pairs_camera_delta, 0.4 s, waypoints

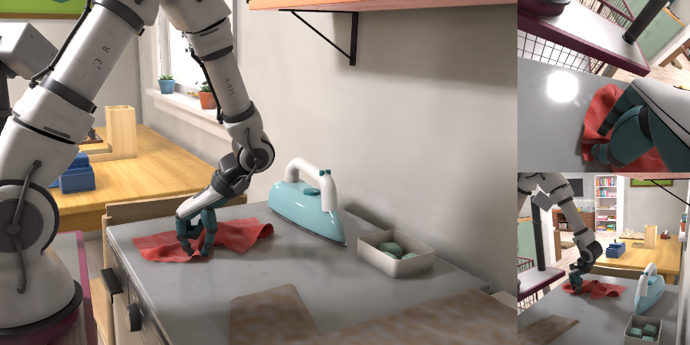R -125 157 998, 0 96 27, -99 -3 10, 4, tips 15 32 125, 16 58 125, 7 43 74, -10 40 66. Camera 1288, 1 -96 -27

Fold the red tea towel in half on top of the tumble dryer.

position x=-7 y=+3 z=+1 rotation rx=+0.0 ry=-0.2 rz=+0.3 grip=-4 thumb thumb_x=+1 thumb_y=+9 thumb_z=+0 index index_x=+1 index_y=-8 index_z=+0 middle middle_x=+0 middle_y=+0 middle_z=+0 ring ring_x=+0 ring_y=+0 ring_z=-1
